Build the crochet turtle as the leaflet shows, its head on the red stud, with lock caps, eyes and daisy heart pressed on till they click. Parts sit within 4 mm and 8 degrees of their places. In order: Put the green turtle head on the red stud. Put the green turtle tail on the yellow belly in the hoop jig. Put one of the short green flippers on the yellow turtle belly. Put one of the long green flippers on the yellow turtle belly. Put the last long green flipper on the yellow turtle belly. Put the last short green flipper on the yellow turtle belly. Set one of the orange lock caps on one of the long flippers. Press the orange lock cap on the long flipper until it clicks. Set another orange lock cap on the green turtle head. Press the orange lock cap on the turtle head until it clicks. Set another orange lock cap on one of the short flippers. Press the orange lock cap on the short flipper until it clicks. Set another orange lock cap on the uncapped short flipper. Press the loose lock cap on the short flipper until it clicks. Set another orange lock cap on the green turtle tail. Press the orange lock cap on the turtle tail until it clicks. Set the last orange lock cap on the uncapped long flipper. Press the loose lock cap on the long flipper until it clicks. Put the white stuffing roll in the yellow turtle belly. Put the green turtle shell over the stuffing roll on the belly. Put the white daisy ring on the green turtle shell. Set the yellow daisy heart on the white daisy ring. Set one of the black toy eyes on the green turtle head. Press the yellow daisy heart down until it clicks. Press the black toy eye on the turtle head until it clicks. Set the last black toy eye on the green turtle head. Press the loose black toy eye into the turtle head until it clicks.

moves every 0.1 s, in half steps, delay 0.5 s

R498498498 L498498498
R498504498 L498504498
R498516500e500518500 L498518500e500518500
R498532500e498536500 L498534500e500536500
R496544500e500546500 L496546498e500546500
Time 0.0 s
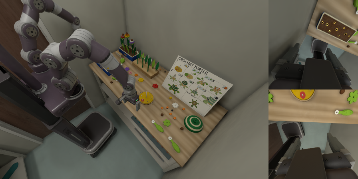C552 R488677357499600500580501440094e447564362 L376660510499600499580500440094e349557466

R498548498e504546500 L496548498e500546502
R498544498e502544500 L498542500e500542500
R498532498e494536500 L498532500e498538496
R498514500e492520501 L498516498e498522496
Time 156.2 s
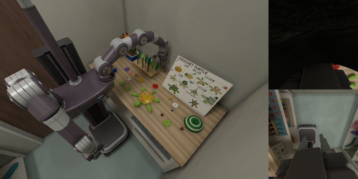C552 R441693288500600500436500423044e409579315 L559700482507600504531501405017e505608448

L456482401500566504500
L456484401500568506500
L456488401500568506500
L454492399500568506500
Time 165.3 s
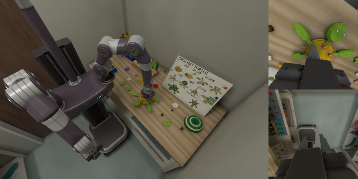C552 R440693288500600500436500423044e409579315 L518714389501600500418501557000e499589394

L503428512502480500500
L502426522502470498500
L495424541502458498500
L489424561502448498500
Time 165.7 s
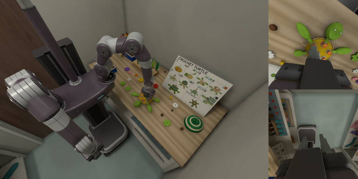C552 R441693288500600500436500423044e409579315 L518706389500600500417500555000e495583395

L484432580502444496500
L481442590504442496500
L480450598504440496500
L480458600502440496500
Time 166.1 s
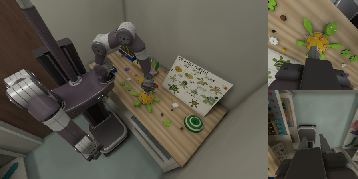C552 R441693288500600500436500423044e409579315 L519691394502600501407501536000e485571399

L480462604501438494500
L481466606501438494500
L483468606501438494500
L485468608501438492540
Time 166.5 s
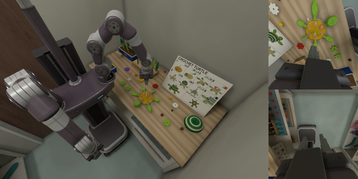C552 R441693288500600500436500423044e409579315 L516679409504600503400504499000e475564406

L487470607501440492540
L489472609499440492540
L491474609499438492527
L495476611499438492500
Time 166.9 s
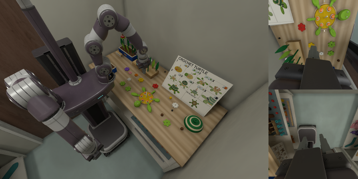C552 R441693288500600500436500423044e409579315 L512670434507600506414509451000e465560414

L503478608499440492500
L513482607499442490500
L525492606499442490500
L539500603497444490500
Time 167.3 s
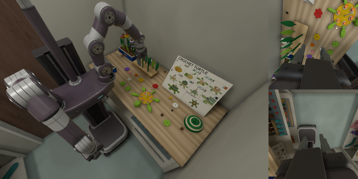C552 R441693288500600500436500423044e409579315 L510665454510599508440512421067e463560419

L550510598497444488500
L556520592499444488500
L557532584497446490500
L557544580495450490500
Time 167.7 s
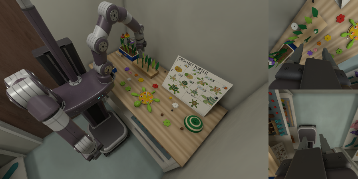C552 R441693288500600500436500423044e409579315 L511661477513599511480513403068e465562428

L548562568494454495500
L537578557490458499500
L523588540488466503500
L512588527490474505500
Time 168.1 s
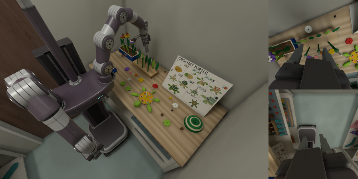C552 R441693288500600500436500423044e409579315 L524665499514598514526509404068e477573446

L503576516492484505500
L499564508494490502500
L496548502496494502500
L498532500
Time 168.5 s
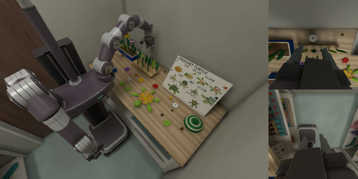C552 R441693288500600500436500423044e409579315 L532679511511599511552503415068e484587456

L498518500
L498508498500500500500
L498502498
hold
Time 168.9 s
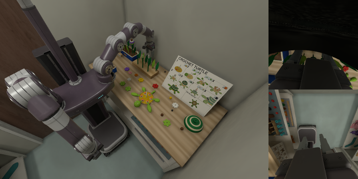C552 R441693288500600500436500423044e409579315 L533694514507600505561500421068e490602463

hold
hold
hold
hold
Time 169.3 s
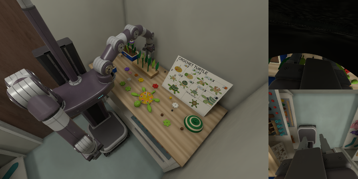C552 R441693288500600500436500423044e409579315 L533698514506600505562500421068e490606464

hold
L498498498
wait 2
L500510498
L502522496
L504534496
L506540498500500500500
L502542498
L500538498
L500530498
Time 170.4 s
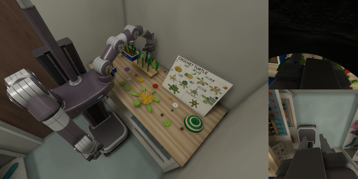C552 R441693288500600500436500423044e409579315 L533700514506600505562500421068e491607464

L498524498500500500500
L498518498
L498512500
L498508500
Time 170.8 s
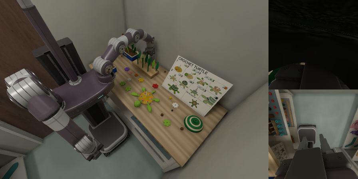C552 R441693288500600500436500423044e409579315 L534710513506600504561500421068e493615465

L498504498
hold
hold
L498498500
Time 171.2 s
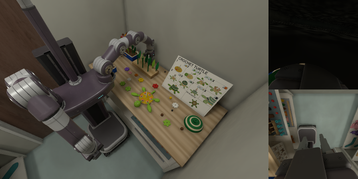C552 R441693288500600500436500423044e409579315 L534714513505600504561500421068e493618466

L498498500500500500477
hold
hold
hold
hold
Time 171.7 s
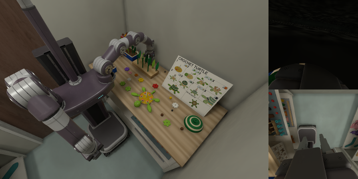C552 R441693288500600500436500423044e409579315 L534715513505600504561500421068e493619466

hold
L498490498
L498480498
L498470498
L498458498
L496442500
L498428500502498498500
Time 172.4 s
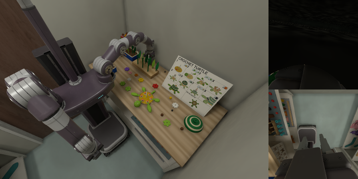C552 R441693288500600500436500423044e409579315 L534715513505600504561500421051e493619466

L513416493505494492500
L531408481511488485500
L541410464513482483500
L544418446509478485500
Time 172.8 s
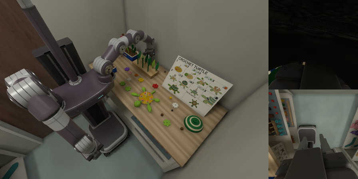C552 R441693288500600500436500423044e409579315 L534710513505600505561500421051e493615465

L538426431503476490500
L527432419500474494500
L514444407496470498500
L504454399494468499500
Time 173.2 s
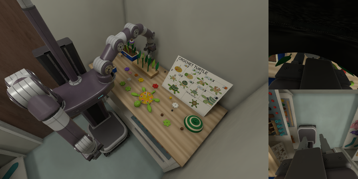C552 R441693288500600500436500423044e409579315 L537693512511599510565500424051e491600460

L493470394492468501500
L485484391490470503500
L477496390490470503500
L467504392490470503500
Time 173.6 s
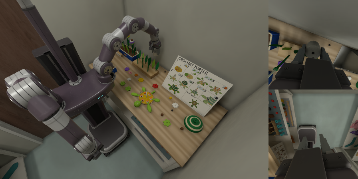C552 R441693288500600500436500423044e409579315 L546676498517597517578498437051e490585448

L457510395490470503500
L451514398490470503500
L448520400490472505500
L446524402492474505500
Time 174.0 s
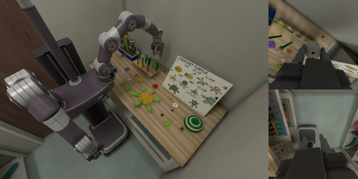C552 R441693288500600500436500423044e409579315 L545669473512598517591495460051e487574432

L448528404492474505500
L448532404492476505500
L450534406492476503500
L450536406492478503500
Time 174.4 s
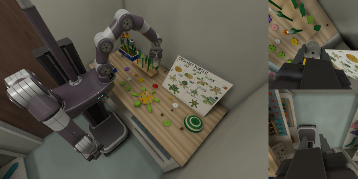C552 R441693288500600500436500423044e409579315 L538671453508599514598495479051e484569424

L453536412494480504500
L459536421494482504500
L471530438496488502500
L480524455496492500500
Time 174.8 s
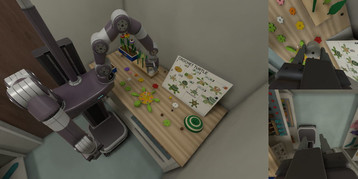C552 R441693288500600500436500423044e409579315 L527677432503599511600497498051e480567415

L488516473
L493510487
L496504494
L496502498
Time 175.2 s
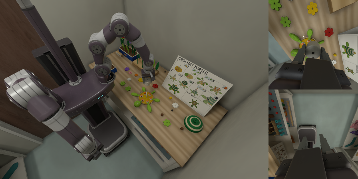C552 R441693288500600500436500423044e409579315 L518685413500600508599499514051e480569407

hold
hold
hold
hold
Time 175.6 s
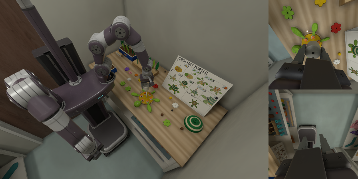C552 R441693288500600500436500423044e409579315 L516689406499600507598499517051e482570404

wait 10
L499498490
L500500480
L500502476
L500502476
L501500482
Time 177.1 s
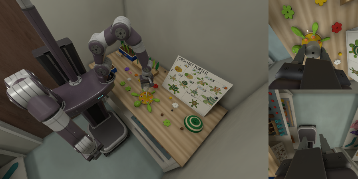C552 R441693288500600500436500423044e409579315 L515690406499600507599500517051e482571404

L499500492
L500502496
L498504498
L498506500
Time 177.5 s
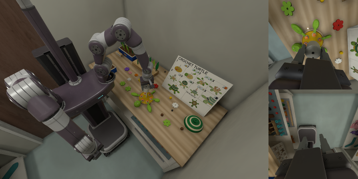C552 R441693288500600500436500423044e409579315 L516690402499600507599500517051e483571402

L498508500
L498516500
L498528500500500500500
L498544502
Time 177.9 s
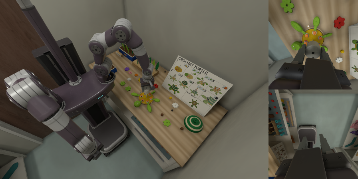C552 R441693288500600500436500423044e409579315 L516691400499600507598500517051e484572401

L498554502
L498554500
L498548500
L496538500
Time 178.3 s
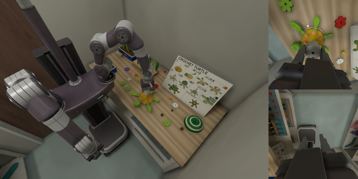C552 R441693288500600500436500423044e409579315 L516694400499600507599500517051e485574400

L496524500
L498514500
L498508502
hold
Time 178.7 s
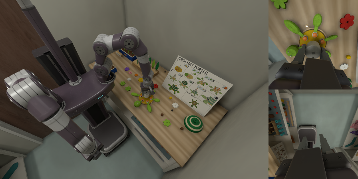C552 R441693288500600500436500423044e409579315 L516706400498600507599500517051e492582400

L498498500
hold
hold
hold
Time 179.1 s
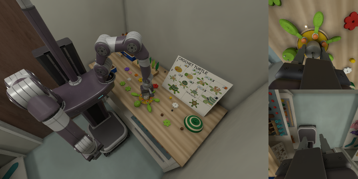C552 R441693288500600500436500423044e409579315 L516711400499600507599500517051e495587399

L498498500500500500511
hold
hold
hold
hold
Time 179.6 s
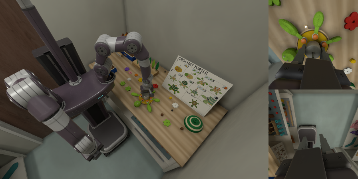C552 R441693288500600500436500423044e409579315 L516712400499600507599500517051e496587399

hold
Re500502500 L498490500e504492500
L498482500
L496474500
L498466502
L498452504500502500500
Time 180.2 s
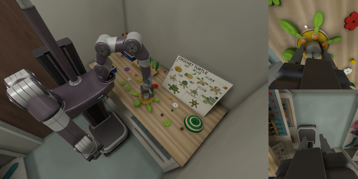C552 R441693288500600500436500423044e409579315 L516712400499600507599500517062e496588399

L501440512500508500500
L507432534500522500500
L515428557500536498500
L528440576502544498500
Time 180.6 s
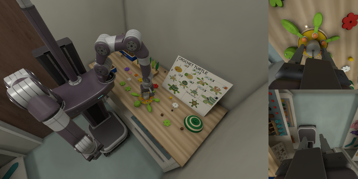C552 R441693288500600500436500423044e409579315 L516708400499600507598500517062e495584399

L541456585504546498500
L549470588506544498500
L556478590508544495462
L560484589508542495500
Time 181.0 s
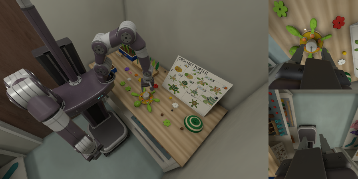C552 R441693288500600500436500423044e409579315 L518693407501600506600499502062e486572405

L562490589508540497500
L563496587508538497500
L565500585508536495500
L567504583508532495500
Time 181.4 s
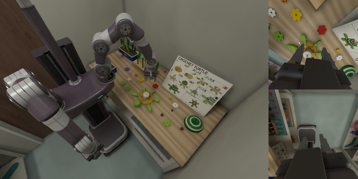C552 R441693288500600500436500423044e409579315 L527686422505600507596497473062e486570412

L567510581510530495500
L569518579510528495500
L570526574508526495500
L570534572508524495500
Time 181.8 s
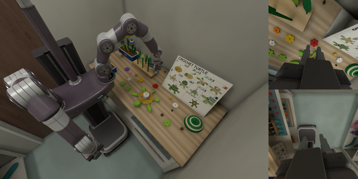C552 R441693288500600500436500423044e409579315 L542685443510599509582497443024e493575423

L566540569509520493500
L555550560509514493500
L542556553507510493500
L525552538505506492500
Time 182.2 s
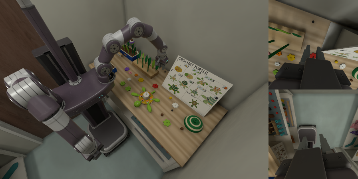C552 R441693288500600500436500423044e409579315 L556688458514598511570498429024e499583430

L510546523505502492500
L501534514
L497522508
L499510506
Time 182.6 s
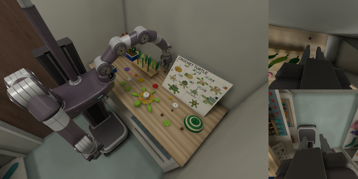C552 R441693288500600500436500423044e409579315 L570700473519597514560500420024e508602439

L498506502
hold
L498498500
hold
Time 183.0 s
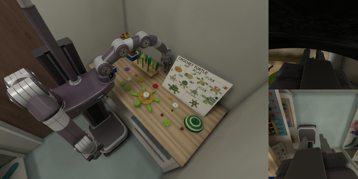C552 R441693288500600500436500423044e409579315 L571707476522596516559500419024e510609441

hold
hold
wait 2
L496506504
L497516506
